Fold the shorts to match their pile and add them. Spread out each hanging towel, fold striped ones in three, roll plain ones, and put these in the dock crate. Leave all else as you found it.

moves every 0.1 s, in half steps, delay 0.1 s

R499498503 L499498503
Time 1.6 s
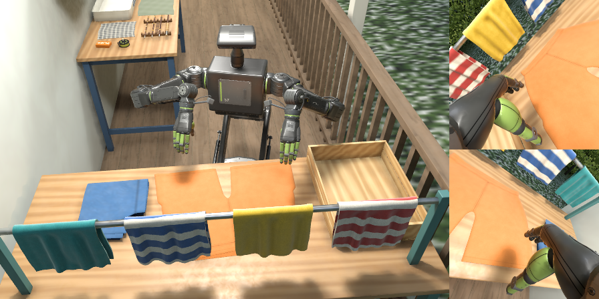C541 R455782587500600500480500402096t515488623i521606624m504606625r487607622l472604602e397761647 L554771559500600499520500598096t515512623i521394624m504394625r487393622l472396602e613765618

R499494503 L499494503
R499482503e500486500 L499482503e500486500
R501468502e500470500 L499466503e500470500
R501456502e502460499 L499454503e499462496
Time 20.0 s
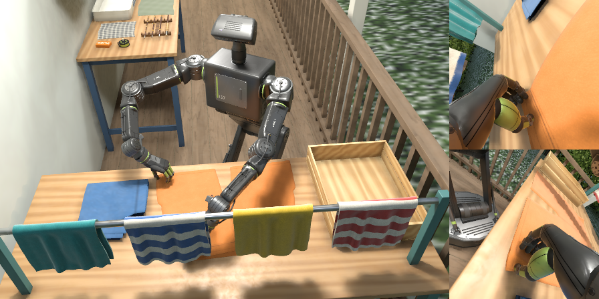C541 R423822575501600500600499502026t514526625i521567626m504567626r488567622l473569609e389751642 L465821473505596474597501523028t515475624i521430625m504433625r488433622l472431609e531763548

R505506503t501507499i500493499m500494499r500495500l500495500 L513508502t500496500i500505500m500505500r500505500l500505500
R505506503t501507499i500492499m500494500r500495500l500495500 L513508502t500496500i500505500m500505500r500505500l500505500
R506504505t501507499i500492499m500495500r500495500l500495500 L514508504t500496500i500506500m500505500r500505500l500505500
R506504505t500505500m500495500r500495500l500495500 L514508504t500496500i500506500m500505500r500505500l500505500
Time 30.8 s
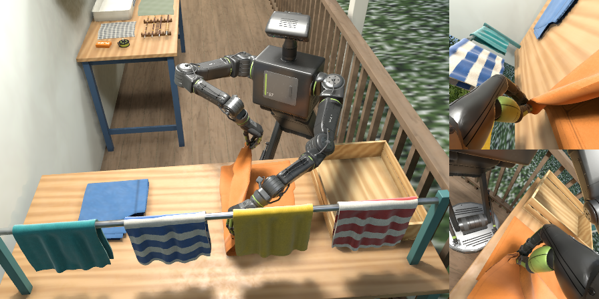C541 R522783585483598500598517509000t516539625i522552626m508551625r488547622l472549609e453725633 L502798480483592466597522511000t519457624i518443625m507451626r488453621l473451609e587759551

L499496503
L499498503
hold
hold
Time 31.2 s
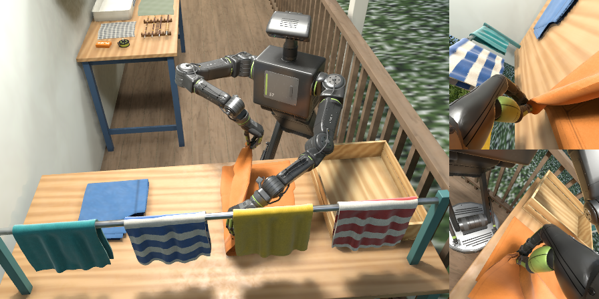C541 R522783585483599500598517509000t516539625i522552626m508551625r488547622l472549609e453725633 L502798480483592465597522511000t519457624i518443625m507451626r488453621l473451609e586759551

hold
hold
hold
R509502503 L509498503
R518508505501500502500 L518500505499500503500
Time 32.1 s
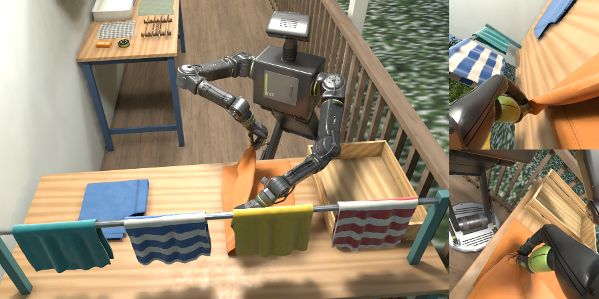C541 R528787586479598500597521510000t516539625i522552626m508551625r488547622l472549609e458724627 L509799481481592465596524510000t519457624i518443625m507451626r488453621l473451609e598764549

R535522510499498504500 L538508507500500506500
R534522508500498506500 L538508507499502504500
R534522508500498506500 L535508506499502504500
R533524511500498506500e530496474 L535510506500500506500
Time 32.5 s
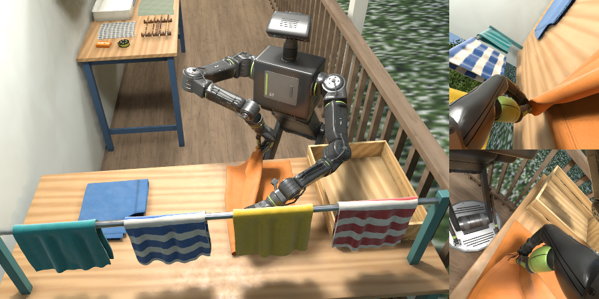C541 R536792588475597499596525512000t516539625i522552626m508551625r488547622l472549609e463725621 L517801482477591465595528509000t519457624i518443625m507451626r488453621l473451609e607769550

R533526511500498506500 L536512508500500506500
R530526509497498505500 L536514508499502504500
R528528510499500504500 L533514506
R528530510499500504500 L531516505501502504500
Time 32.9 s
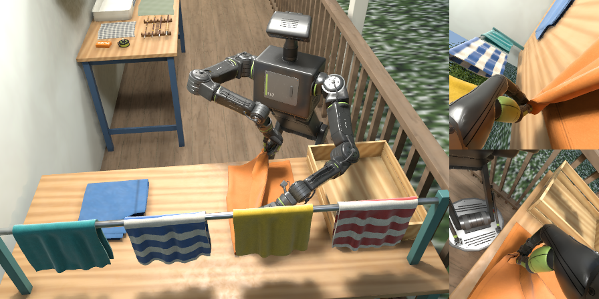C541 R543799590470595498595530513000t516539625i522552626m508551625r488547622l472549609e470725616 L525805483473589464594532508000t519457624i518443625m507451626r488453621l473451609e616772551

R528530508499498504500 L529518506
R526530509499498504500 L530522508501500504500
R524532509499500504500 L529522506501502504500
R524532509500500506500 L529522506
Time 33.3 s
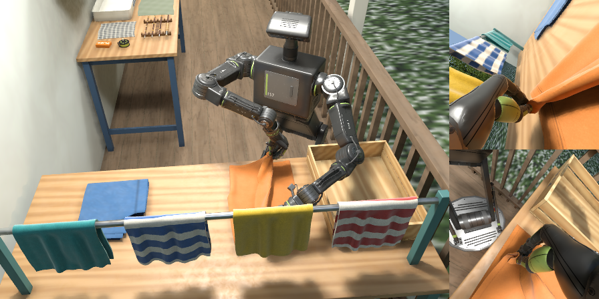C541 R548805591467594498593533514000t516539625i522552626m508551625r488547622l472549609e476728611 L531809483470589466594534508000t519457624i518443625m507451626r488453621l473451609e621776553

R523532507500498506500e535508479 L526522504503502503500
R523534507500498506500 L525520505503502503500
R522534510499500504500e528526483 L521522506503502501500
R521532508499500504500e521542485 L520520504503504501500
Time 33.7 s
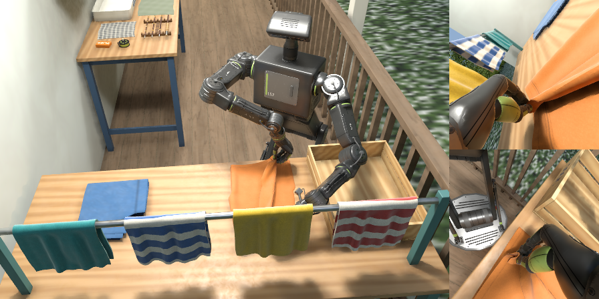C541 R554814592462593498592538514000t516539625i522552626m508551625r488547622l472549609e483731607 L537815484467589468593536507000t519457624i518443625m507451626r488453621l473451609e624779556

R515526508499500504500e517540488 L514516504503504503500e503506503
R510520505499500504500e515530493 L508510504e503508501
R504512505e505520496 L504508505
Le496500499
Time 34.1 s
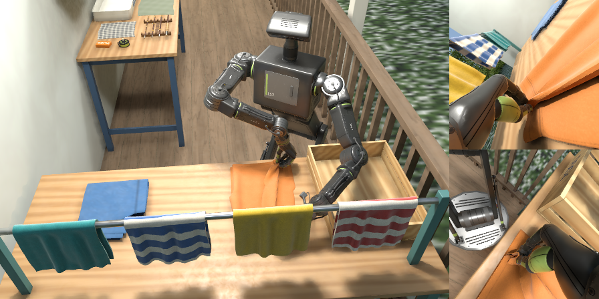C541 R556818592460591498590540514000t516539625i522552626m508551625r488547622l472549609e486737605 L539818484466589470592538506000t519457624i518443625m507451626r488453621l473451609e624779556

hold
hold
L501492502
hold
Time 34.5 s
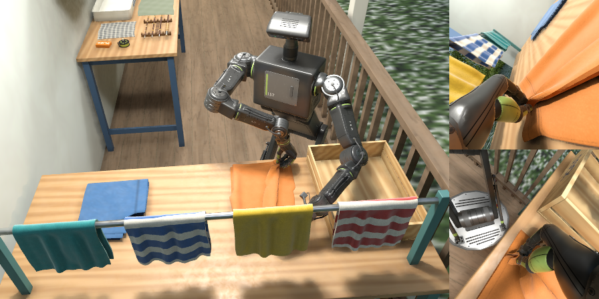C541 R556818593460591498590540514000t516539625i522552626m508551625r488547622l472549609e486738605 L539818484466589470592538506000t519457624i518443625m507451626r488453621l473451609e625780556

hold
R501498504499500498500t503534482i498481491m497492495r500504500l500504500 L501498502499500498500t500471484i502517492m498508495r499496501l499496500
R503498503500500494500t501511494i499499498m497505499r499513501l498514501 L503496503501500496500t498493495i502504497m498495499r499488501l498487501
R505498503500500492500t500488500i500515500m498517501r499522500l499522501e483526507 L505494503501500491500t496516500i502489500m498482500r499479501l499480501
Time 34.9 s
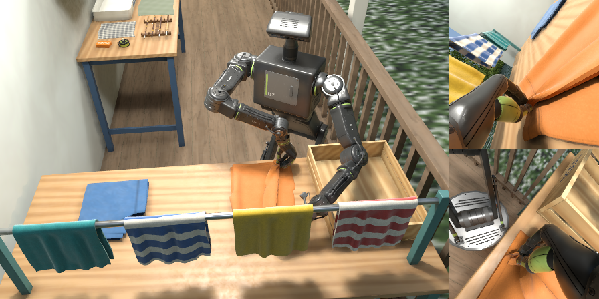C541 R557818593461592498591538514000t515540624i520553626m505552625r487551622l471553610e485739605 L540818484467590470593536506000t519456623i519441625m505450625r487449622l472447610e625779556

R505498503500500492500t500481500i501518499m499520500r500517500l501520500e485530507 L505494503501500491500t496522501i502487500m499481501r499477501l500480500
R503498503500500492500t500478500i501519498m499517500r501509499e486524509 L505494503500500492500t496525501i502486500m499484500r501486499l501488499
R503496501501500491500t500489500i500510499m499508500r501507499l502506499e485516507 L506498505500502492500t498512501i501493500m500491500r501494499l501493499e499490496
R503496501501500489500t500497500i500503500m500502500 L503494501500500494500t500503500
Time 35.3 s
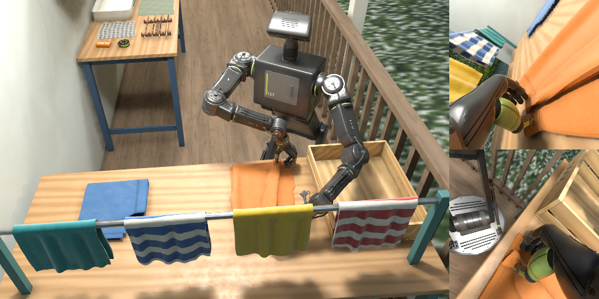C541 R558818593468595498594532514037t515520624i521573625m504573625r488568622l472573610e481743607 L541817484472591470595530505036t515480624i521427625m504430625r487428622l472428609e625776555

R503502503501500491500i500499501 L504502505501500491500i500501500
R505496503500500492500t500501500m500499500 L504488501500500492500
R505498503500500492500t500501500 L506494505502500493500
R503498503499500490500 L503496503500500494500
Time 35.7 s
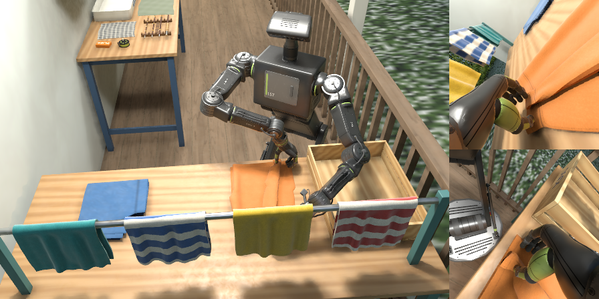C541 R559818593474597498595526514036t515521624i521572625m504572625r488572621l473574609e479746608 L542817484478593472597525506036t515478624i521428625m504428625r487428621l472426609e625775554

R503498503499500490500 L503496503500500492500
R503498501500500494500
hold
hold
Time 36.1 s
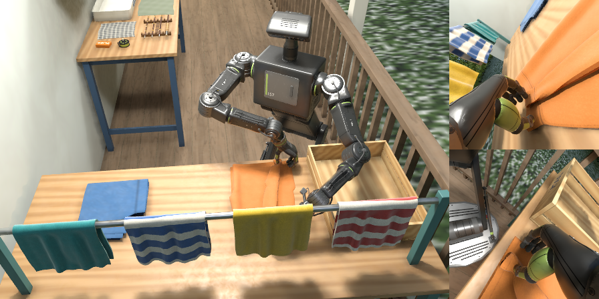C541 R560818593479598499597521514035t515522624i521572625m504572625r488572621l473574609e478748610 L543817484481594471598521506035t515478624i521428625m504428625r487428621l472426609e625774553

hold
R499498504
hold
hold
hold
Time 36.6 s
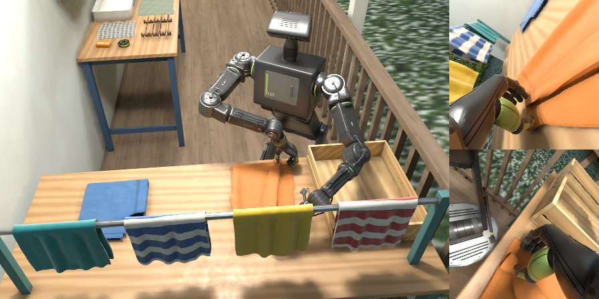C541 R560818593479598499597521514035t515522624i521572625m504572625r488572621l473574609e478748609 L543817484481594471598521506035t515478624i521428625m504428625r487428621l472426609e625774553

R492492496499504498500t500508500i500495500m500492500r500492500l500493500 L494492508501502497500t500492500i500507500m500508500r500505500l500505500
R484486488498506494500t500510500m500490500r500491500l500490500 L488486516503506495500t500496500i500501500m500501500
R473480479499510490500t500504500i500494500m500495500r500496500l500496500 L479482526505508490500t501484497i500507499m500504499r500505500l500505500
R466480473498512488500t500504500i500494500m500496500r500496500l500496500 L474482531507508487500t500497500i500504500m500505500r500505500l500505500
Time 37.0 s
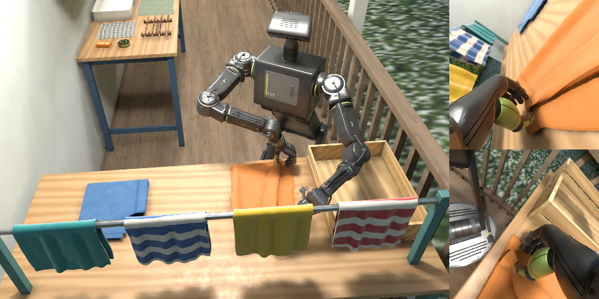C541 R557816590483598499598518510021t515529624i521567626m504564625r488565621l473567609e473747612 L541816487484595474598517503025t515472624i521432625m504431625r487433621l472431609e624773552

R463484468498512488500i500498500m500499500r500495500l500495500 L471484534507508489500i500503500m500504500r500504500
R463490468498512488500t501515496i499493498m500495499 L473488536507508489500t499502502i500502501m500504501r500503500l500503500
R460496466499514490500t500505499i500496499m500498500r500495500l500494500 L474494537505508490500t500495499i500503500m500501500
R460500466500512492500t501514495i500490497m500496498r500502500l500502500e474506523 L474496537505508490500t502479493i499511497m500506498
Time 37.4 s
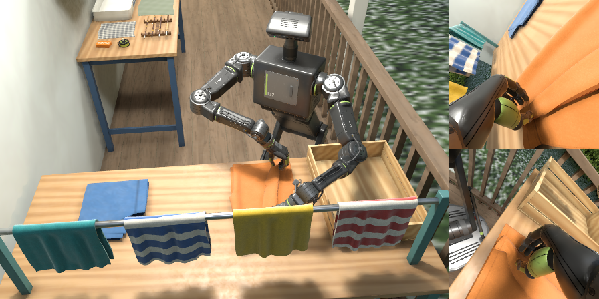C541 R549814582491600499600509500007t516538622i521560624m504561625r488560621l472561610e466750618 L535814494491597479600509498017t515469624i521436625m504436626r487437622l472435609e620770551

R461502468500510492500t499493502i500502501m500502501 L475500539506506492500t500494498i500503499m500502499
R461504468500510492500 L476500537506506492500t501489496i500506498m500505498
R463510470500512492500 L477506534505506490500t499512504i501495502m500498501
R466514471500512492500m500501500 L476508531506506492500
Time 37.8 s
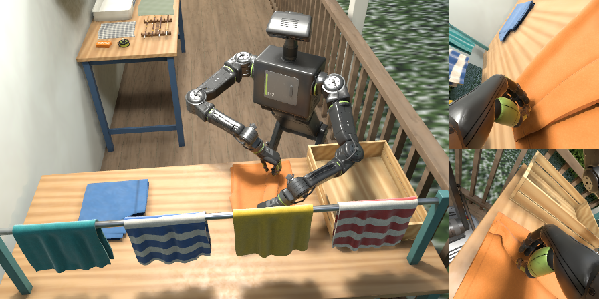C541 R541815575498600500600502492014t515532624i521562625m504562626r488563621l472565610e462753622 L530815502497599484600502493001t516457621i521443624m504441624r487437622l472435609e616770550

R478518482500508494500 L484514522505504494500
R489520493 L494516514
R497512499 L500510506
hold
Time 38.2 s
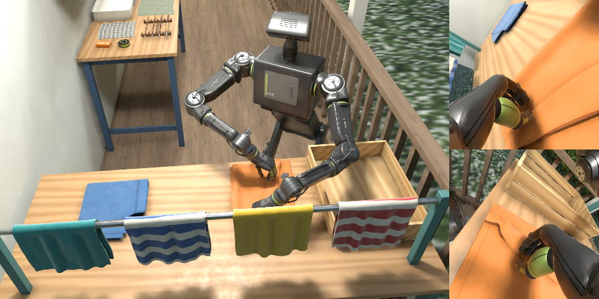C541 R538819572501600500599499488016t515531624i521562625m504562625r488563621l472565610e461757624 L528818505499599486600500491015t515468624i521438625m504438625r487437622l472435609e614771551

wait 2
L499498503
R499502503 L501502502
R499508503 L501508502
L501506502
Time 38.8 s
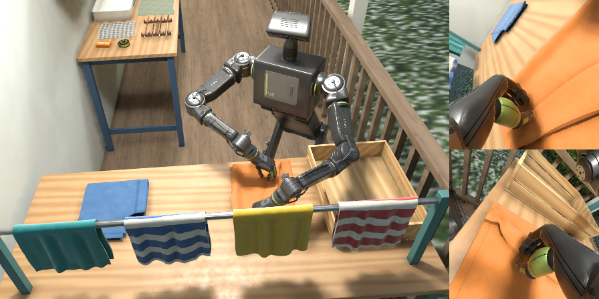C541 R538820572500600500599500489016t515531624i521562625m504562625r488563621l472565610e461757624 L529819505499599486600500491015t515468624i521438625m504438625r487437622l472435609e613772551

R501502502 L499502503
R501502502 L499500503
L501500502
R499500503 L501500502
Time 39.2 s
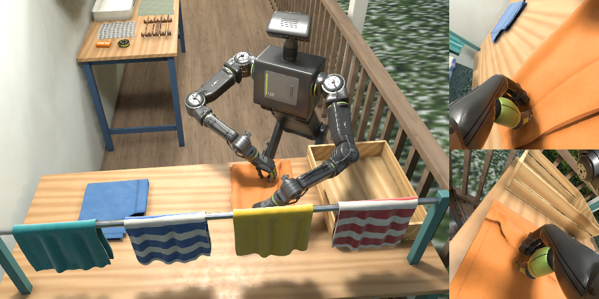C541 R538821572500600500599500488016t515531624i521562625m504562625r488563621l472565610e462758624 L528820505499599486600500491015t515468624i521438625m504438625r487437622l472435609e613772551

R499500503 L501500502
L499502503t500501500
R501500502
Ri501500500 L501502502
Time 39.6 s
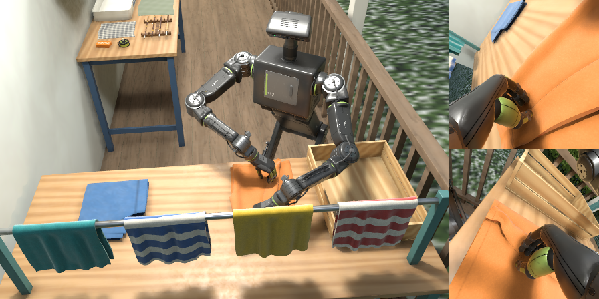C541 R538821572500600500599500488016t515531624i521562625m504562625r488563621l472565610e462758624 L528820505499599486600500491016t515468624i521438625m504438625r487437622l472435609e613772551

hold
R499500503
hold
Rm501500500 Li499500500
Lt499501501
Rt500494500i500507500m501507500r500506500l500506500 Lt499509501i499493500m500493500r500494500l500494500
R503500503t500482500i499521500m500521500r500514500l501515500 L503500501t500523500i500478499m500481500r500486500l499484501
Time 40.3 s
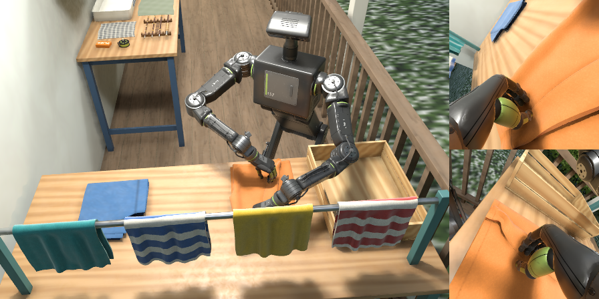C541 R538821572500600500599500488018t515530624i522563625m505563625r488564621l472566610e462758624 L528821505499599486600500491017t515469624i520437625m504436625r487436622l472434609e613772551

R505500503t500479500i499528499m500524500r500520500l500517500 L504500501t500530499i500471499r500480500l500483500
R507500502t500482500i499527498m500525499l501513500 L509500501t500529498i500474498m500485500l501488499
R509500501t500488499i499518497m500517498r500509500l500507499 L509500501t500520497i500483498r500491500l501492499
R509500501t500492500i500509499m500511499l500505499 L509500501i500496500
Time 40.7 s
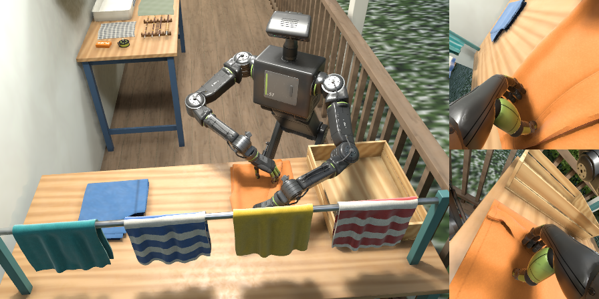C541 R539822572501600500599500488064t515511624i520591624m505589624r488583621l473583610e462758624 L529821505499599486600500491069t515497624i520408624m504418625r487417622l472417609e614772551

R507500502t501495499i500501500m500505499 L507500502t500491501i500509502m500504500r500505500l500503500
R507500502t501504500i501494502m500504501r500501500 L507498502t501470501i500520502m500508499
R507500502t501522498i500484502m500494501 L507498502t502456496i500526499m500512498
R507500502t502537494i500477501m500489501 L506502500t503461493i500523498m500509498
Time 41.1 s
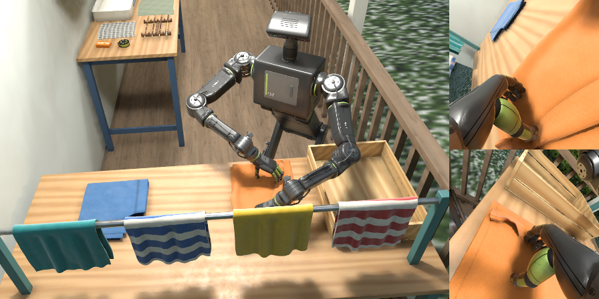C541 R541822572501600500599499488072t515507624i520593624m504596624r488585622l473587609e463758623 L531821505499599486600500491051t515485624i520417626m504422625r487420622l472419609e615772551

R506500500t503540490i500476499m500486500 L504502501t502476493i500518497m500512499r500508500l500508500
R504500501t502526492i500481497m500487499r500495500l500495500 L505498503t500494498m500511499r500513500l500513500
R503502501t500507499i500488498m500489500r500490500l500490500 L507498502t499507503i500505500m500509501r500514500l500514500
R505500503t497463508i501516501m499503501r500501500l500501500 L506500500t499511505i500501501r500511500l500511500
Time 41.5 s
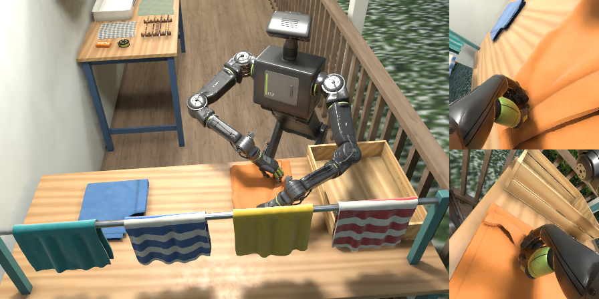C541 R542822572501600500599499488010t518548615i520568624m505579624r488582622l473584609e464758622 L532821505499599486600500491005t517456618i520438623m504436623r487430622l472429609e616773551

R505500503i501522502m499508502 L506500500t499510504i500499501m500503501r500507500l500507500
R505500503i501524501m499510502 L509500501t499507503r500505500l500505500
R506502500t500486501i501516500m499506502l500502500 L509500501t499505502i500500501r500504500l500504500
Rt500492500i501510499m500505501 Lt500504501m500502500
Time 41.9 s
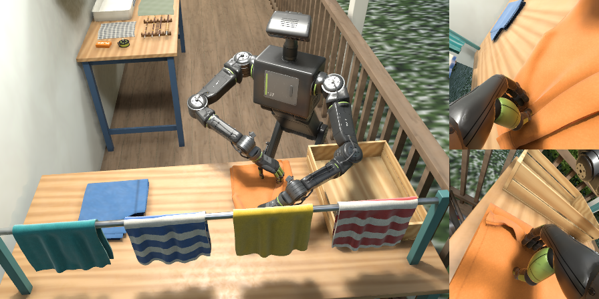C541 R543822572501600500599499488058t515512624i521587625m504584625r488584622l473586609e465758621 L533821504499599486600500491015t516467623i520437624m504438624r487440622l472438609e617773552

R503502501 Lr500503500
Ri501503499 Ll501502500
Ri501500500 Lm500502500
Ri500498500m500501500 Lt499502500
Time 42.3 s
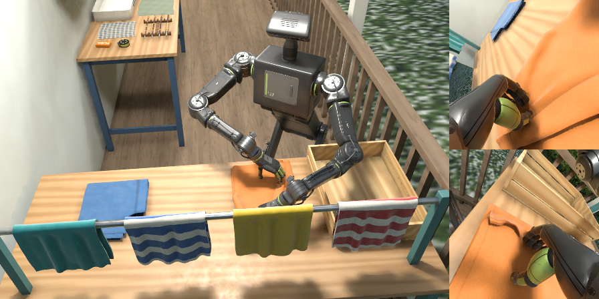C541 R544822571501600500599499488067t515507624i522591625m504586625r488585622l472587609e465759621 L534821504499599486600500491016t516470623i520437625m504440625r487443622l473442609e617773552

Rt501500500i500497500
Ri500496500 Lt500502501
Rt501501501i500495501
Rt500502501i500495501m500501501
Ri500495501 Lr500501500
Rt500502500i500495501 Ll500501500
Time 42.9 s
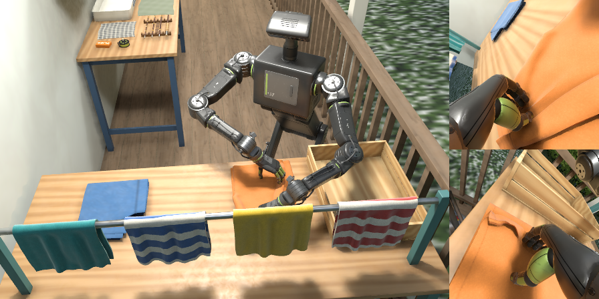C541 R544822571501600500599499488064t515507625i521588625m504585625r488585622l472587609e465759621 L534821504499599486600500491017t515471624i520437625m504440625r487443622l473442609e617773552

Rt500502499i500495500m500501500
Rt500503499
hold
Ri499497500
hold
Rm499501501
Ri500498500
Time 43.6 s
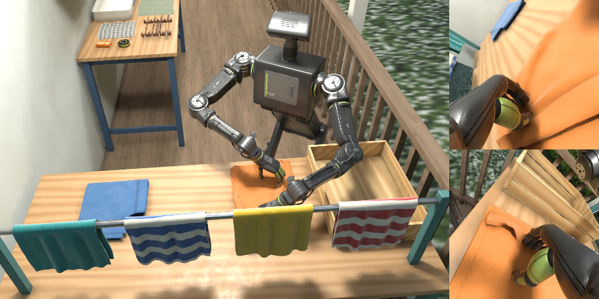C541 R544822571501600500599499488059t515510625i521583626m503584626r488585622l472587609e465759621 L534821504499599486600500491017t515471624i520437625m504440625r487444622l473443609e617773552

Rt500500501
Ri500499500
Rt500492501i500507500m500509500r500508500l500506499 L503502501t500502501i501499501m500500501r500499500l499498500
R501502502t501478498i500521499m500524499r500519500l500515494 L504502501t499514502i501486503m499486503r499485503l498486502
R504502501t501472495i500524498m501530498l500516493 L509502501t499531501i501468502m499466502r500468504l497467499
R507502502t501476494i500520496m501527497l500509496 L509502501t500537499i500461499m500461500r501457499l499462495
R507502502t500490497i501512495m501516497r500508499l499506497 L507506502t500533496i500465496m500468498r501466497l501474494
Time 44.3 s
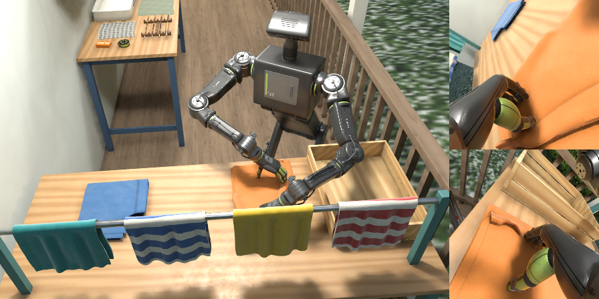C541 R545822571501600500599499488096t516484621i520607624m504611624r488603622l473601604e465759621 L535820504498599486600500491064t515491627i521413628m504411628r487414626l470413609e619772552

R506500500t500502501i501506497r500505500l499504498 L507506502t501529493i500473492m501475495r501480496l502487495
R506498500t499506503i501500500m501503499r500503500 L509502503t501520493i500483493m501482495r500491498l502492496
R507498502t499506502i500495503m500499500 L508500504t501512495m501487496l501494497
R507498502i500494503m500496500r500499500 L507498502t500498501i500502501m500494498l500496498
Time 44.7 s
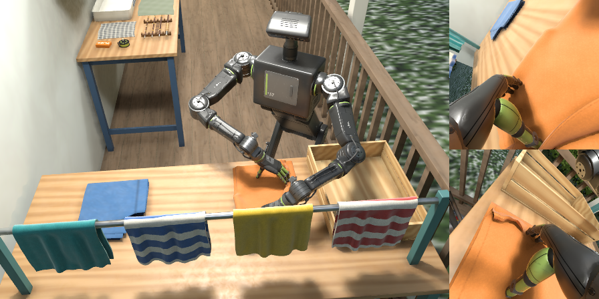C541 R546822571501600500599499488096t515486622i521609623m504616623r488608621l472604602e466759620 L537822504499599486600500491096t516523619i521384619m505384622r488393622l472397603e620773552

R505498503t500502501m500495501 L507496502t500492503i500508504m500504501
R505498503i500497501m500495501 L507496502t500490504i500509504m499509503
R507498502i500498501m500495501 L505496503m500509503
R507500502m500495501 L505498503i500504502
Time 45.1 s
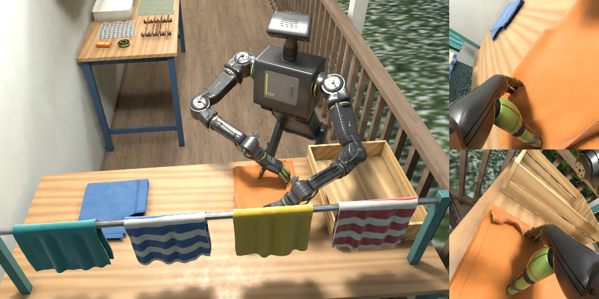C541 R547822571501600500599499488096t515487623i521605624m504610624r488607622l472604602e467759619 L538821504499599486600500491096t515514622i521393623m504391625r488393621l472396602e621773552

R505500503m500496501 L507498502m500503501
R505500503m500497501 L507498502m500503500
R505500503m500497501 L507498502m500503501
R504500501 L509498501
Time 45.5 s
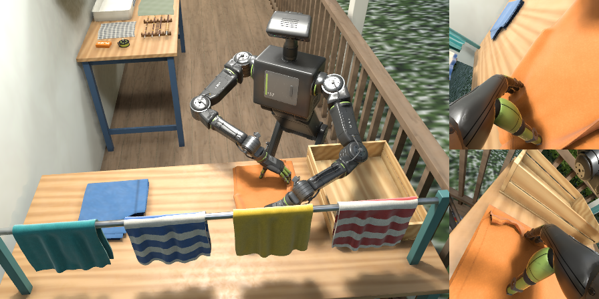C541 R549822571501600500599499488096t515487623i521604625m504607625r488607622l472604602e468759619 L539821504499599486600500491096t515512623i521394624m504394625r488393621l472396602e622773552

R504500501m501498501 L509498501t499500500
R505500503i500502499 L506500500
L503500501
Li501501500m500501500
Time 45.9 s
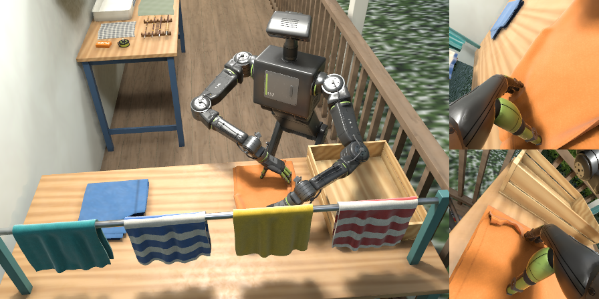C541 R549822571501600500599499488096t515487623i521603625m504604626r488607622l472604602e468759619 L541821504499599486600500491096t515512623i521394624m504394626r488393621l472396602e623773552

Ri500504498m500501500
Ri500505498m500502500 Lt500501500
Ri500506498
Rm501503500 Lm499501500
Ri500506498 Li500503501
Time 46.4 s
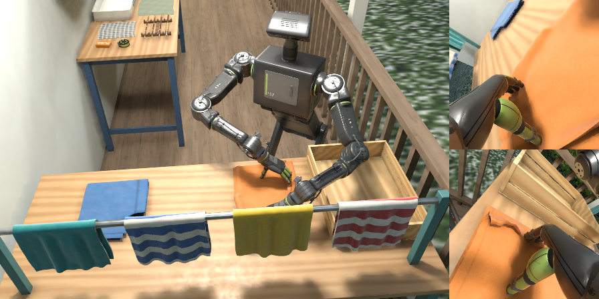C541 R549822571501600500599499488096t515487623i521605625m504605626r488607621l472604602e468759619 L541821504499599486600500491096t515513623i521394624m504394626r488393621l472396602e623773552

Lt501500500i500504501
Li500505501
Rm500502499 Li500506501
Ri501500500 Li500506502
Rm500502499 Li499507502m500501499
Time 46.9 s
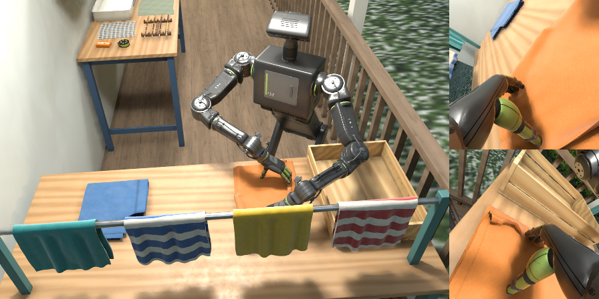C541 R549822571501600500599499488096t515488623i521608623m504606625r488607621l472604602e468759619 L541821504499599486600500491096t515513623i521399625m503394625r488393621l472396602e623773552

Ri501499500m500502500 Lt500499500i499507502
hold
Li500506501m501499500
R501500502i500502499m500503500 Li500505501
